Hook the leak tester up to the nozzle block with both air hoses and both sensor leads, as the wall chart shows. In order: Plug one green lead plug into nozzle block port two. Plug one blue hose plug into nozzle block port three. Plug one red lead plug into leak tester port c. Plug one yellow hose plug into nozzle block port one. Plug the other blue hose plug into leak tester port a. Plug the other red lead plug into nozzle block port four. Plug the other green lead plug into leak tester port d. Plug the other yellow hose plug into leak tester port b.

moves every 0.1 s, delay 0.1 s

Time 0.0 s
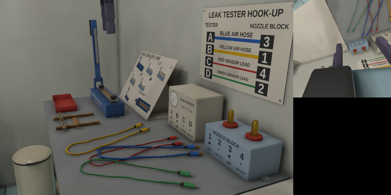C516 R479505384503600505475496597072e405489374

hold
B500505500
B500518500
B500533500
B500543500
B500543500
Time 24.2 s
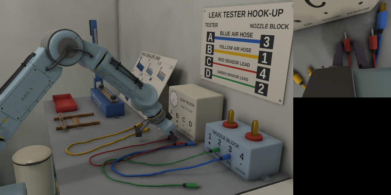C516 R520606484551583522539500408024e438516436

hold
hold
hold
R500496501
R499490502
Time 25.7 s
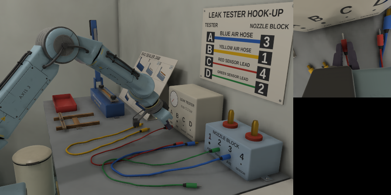C516 R517599491551583522539500408012e434515438

R510498496
R513498496
R512498499
R511499501
R509500503
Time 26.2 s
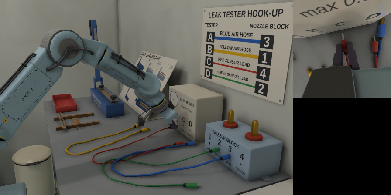C516 R522598490550584522539500408012e438516437

R508500503
R508500503
R508499503
R509500505
R509500505
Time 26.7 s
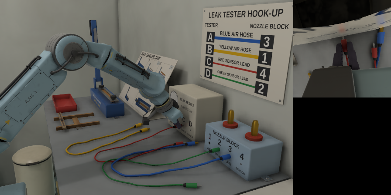C516 R527598491550584521539500408012e441519437

R509501505
R508501505
hold
R501500502
R498500500
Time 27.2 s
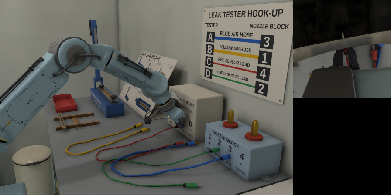C516 R528598492549584521539500408012e443521438

R497500500
hold
R497500500
hold
R497500500500500501514
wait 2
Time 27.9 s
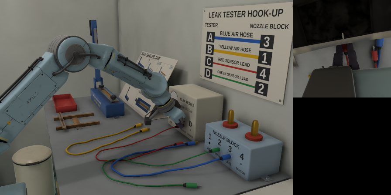C516 R528598492550584522539500408012e442520437

hold
R499499500
R495493500
R489486500
R480479498500498500500
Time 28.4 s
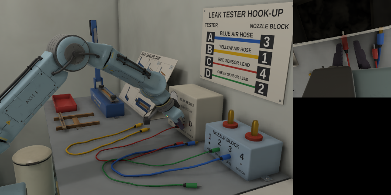C516 R527597492550584522539501408026e441519437

R471477498500496500500
R462481501500494500500
R455490506499492500500
R452499507499491500500
R453505507500491500500
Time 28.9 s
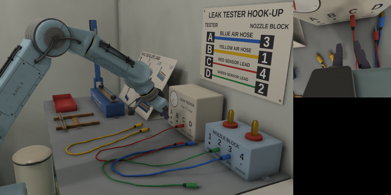C516 R509587492548584526547500412026e429508432

R455509507500491501500
R458510507500491501500
R469509505500493500500
R478507504500495500500
R490503502
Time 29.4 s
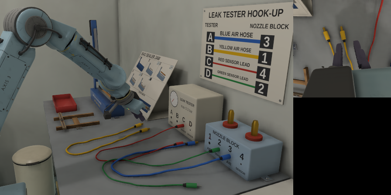C516 R487591496543584533561500420026e418502430

R497501500
hold
hold
R503506503
R506513505
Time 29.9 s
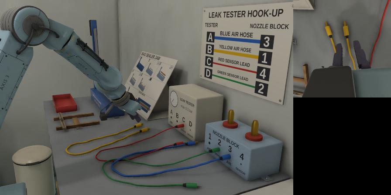C516 R484592496542584534562501422026e417502430

R510519507500499500500
R511521508
R511520508
R508517507
R507513505
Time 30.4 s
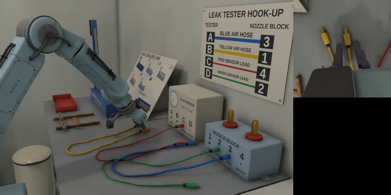C516 R489602500542584534563501422026e424507436

R506511504
R503506502
hold
R500500500
hold
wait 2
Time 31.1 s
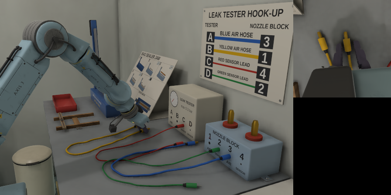C516 R491606501542584534563501422026e426510439

R500500500500500500474
hold
hold
hold
hold
hold
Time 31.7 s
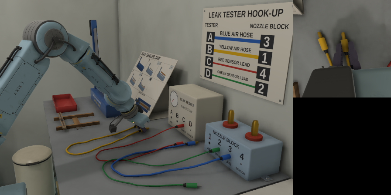C516 R491606501542584534563501422013e426510439

R500495500
R500486500
R501475498500501500500
R504467495500503500500
R511468487500504500500
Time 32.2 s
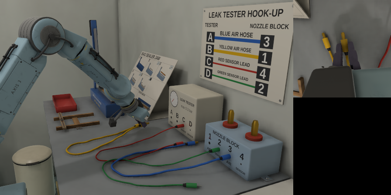C516 R492598501542584534562501421013e425508436

R521479475500504500500
R529489465500505500500
R532496462500506500500
R532499460500506500500
R532501460500506500500
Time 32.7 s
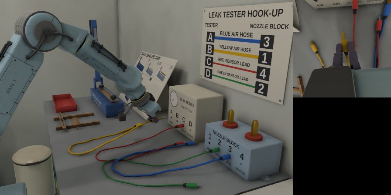C516 R505590485546584530554500416013e427505426

R532500461500506500500
R533500461500506500500
R531501462500505500500e518505480
R531502462500505500500e518506480
R530508465500505500500e518509485
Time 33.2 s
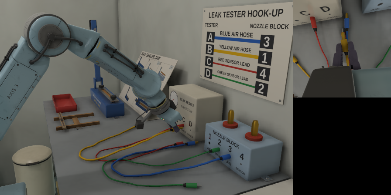C516 R522590464548584525545501411013e436506416

R527516471500504500500e520512489
R521520479500503500500e519512494
R513519488e514510498
R506514495e509507501
R502507499e503503501
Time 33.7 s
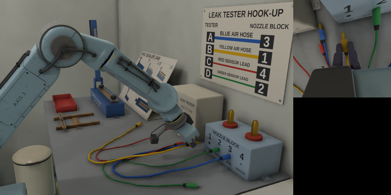C516 R533599452549584522540501408013e445512411

Re501501501
hold
hold
R505497497
R510495495
R513495496499500501500
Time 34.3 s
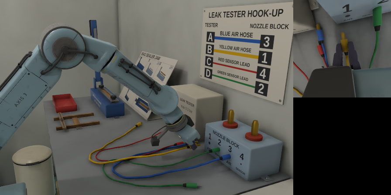C516 R534599452550584522540501408013e447513411

R513496499
R511498501
R508499502
R508500503
R508500503
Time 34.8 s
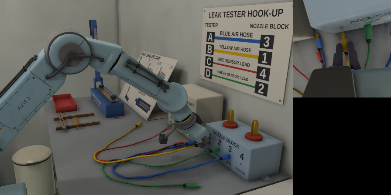C516 R540598452549585521540500408013e450516410

R509500504
R510500506
R510500506
R510500505
R509500505
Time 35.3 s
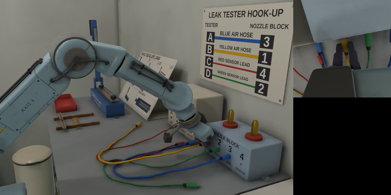C516 R544598453548585521539500408013e453519412

hold
R501500502
R497500501
R497500500
hold
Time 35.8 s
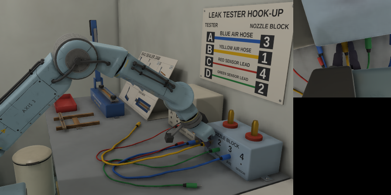C516 R545598453549585521540500408013e453519412

hold
R497500500500500500513
hold
hold
hold
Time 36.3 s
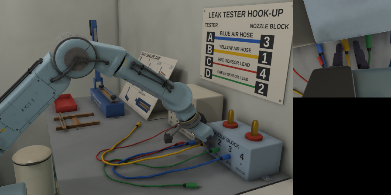C516 R544598453549584521540500408026e453518412

R497496500
R492488500
R484482504
R476480511501499500500
R473487521501498499500
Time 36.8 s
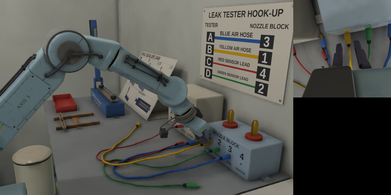C516 R539592454549584522540500408026e449515411

R473498530500498499500
R477506533500497499500
R484506525
R491503514
hold
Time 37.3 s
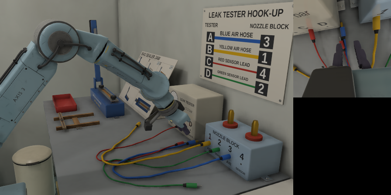C516 R527592468550583524543500410026e440510418

hold
R500500500
hold
R502503501
R506509503500499500500
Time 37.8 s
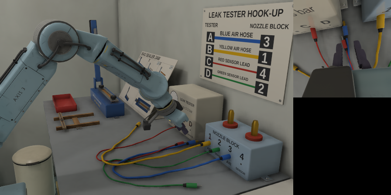C516 R527592469550583524543500410026e440510420

R510515506
R512520507
R513520507
R512518505
R510514503
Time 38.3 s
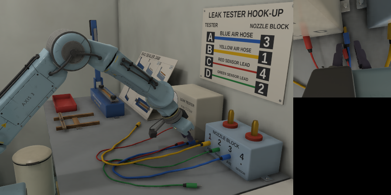C516 R533601472550583525544500410026e446516423

R508512502
R506508502
hold
hold
hold
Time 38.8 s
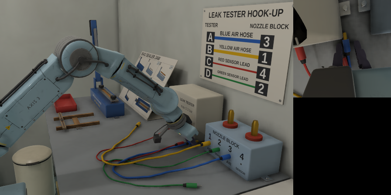C516 R536606473550583525544500410026e450521425

hold
R500500500500500500474
hold
hold
hold
hold
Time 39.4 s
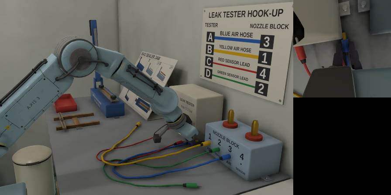C516 R536606473550583525544500410015e450521425

hold
R497496500
R493488499
R488478498
R483469498
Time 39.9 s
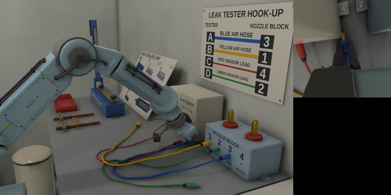C516 R535604472550583524543500410013e449519424

R478468506501500500500
R476475518
R475485532500501500500
R476494539
R477499543500502500500
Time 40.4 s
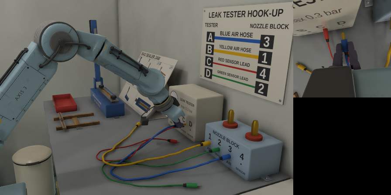C516 R523590479550583525543501410013e437511426

R478501545e487506529
R478500544500502500500e488507527
R478501544
R480507542500501500500
R486516536
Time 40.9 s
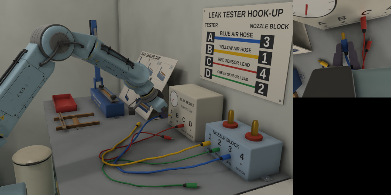C516 R511590502551583523541501409013e430514441

R492522527
R497521516
R500513507
R500507502
hold
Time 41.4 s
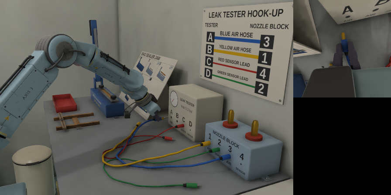C516 R507599514551583523540501408013e429521451

R500500499500501500500
hold
hold
R505497497
R510495495500500499500
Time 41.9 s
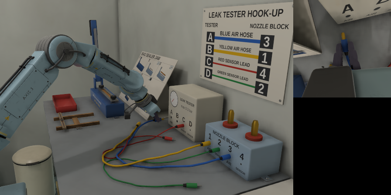C516 R507600514551583523539501408013e429521452

R513495495
R512496498
R511498500
R509499502
R507500504
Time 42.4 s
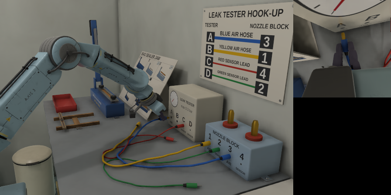C516 R513598513552583523539500408013e432522450

R507500504
R509500504
R510500505
R511500506501499499500
R509500505
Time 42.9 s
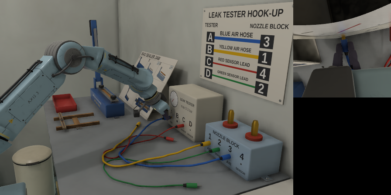C516 R517598514552583522539500408013e435525451

R509500505
R505500504
R501500502
R497500500
hold
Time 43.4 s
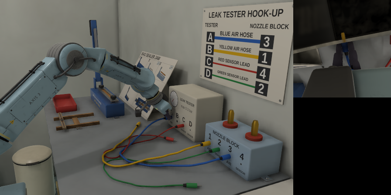C516 R518598515552583522539500408013e436526451

R497500500
hold
hold
R497500500500500500513
hold
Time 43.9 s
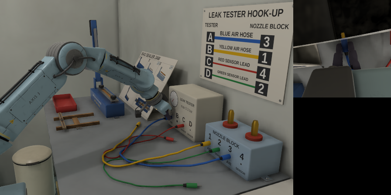C516 R518598515553582523540501408013e436526451

R497500500
hold
R497496500
R491488499
R487481493500503500500
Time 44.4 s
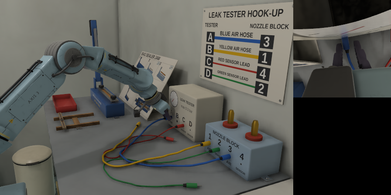C516 R517596515552582523540501408026e435525451

R486480483500508501500
R488485477500513501500
R493494474499517501500
R497502474499518501500
R499504473500519501500
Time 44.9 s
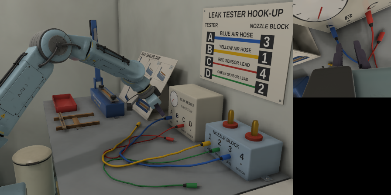C516 R511589504555583511519501402026e426517449

R499504472500519501500
R499504473500519501500
R498503474499519501500
R498503475499518501500
R498503479500515500500
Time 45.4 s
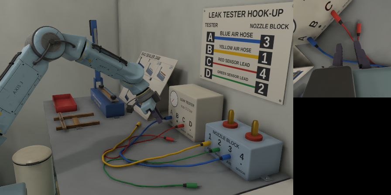C516 R510591490554583492484500401026e421516452

R499503484500511500500
R499502491500507501500
R500501496
hold
hold
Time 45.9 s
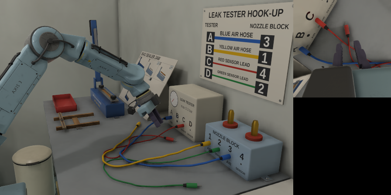C516 R510592484552584484470501405026e419516453

hold
R506504497500499502500
R512509494501499505500
R518514490502499507500
R518516490503499508500
R513518493
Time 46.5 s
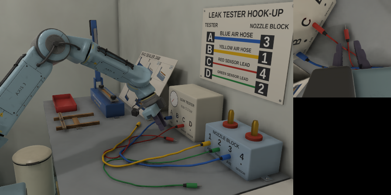C516 R514596481547587486471500404026e426518451

R507519497501500502500
R503517500500500501500
R503514499
R501508500
hold
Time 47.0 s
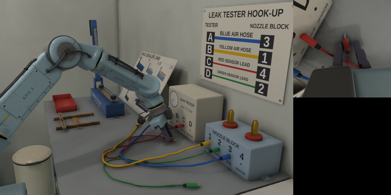C516 R519605479542590487471500404026e433523451

hold
R499500501500500500474
hold
R500500500
hold
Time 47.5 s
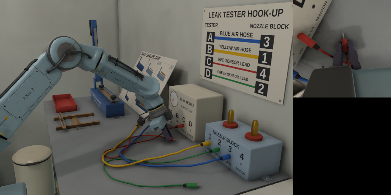C516 R518605480542590487471500404012e433523451

hold
hold
R500498500
R500490500500498500500
R501480499500497499500
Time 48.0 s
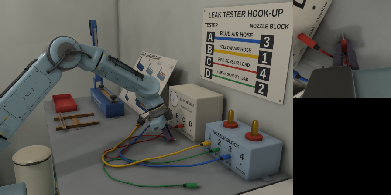C516 R518605479542590487472500404011e433523451

R503469494500494499500
R506465487500491498500
R513474472501489498500
R519487460501487497500
R522497453500486497500
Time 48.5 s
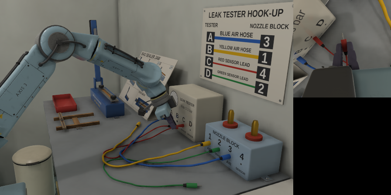C516 R523591471546588495487501401011e431515442

R520499453500486497500
R521500452500486497500
R521499452500487497500
R521499452500487497500
R520499455501487497500
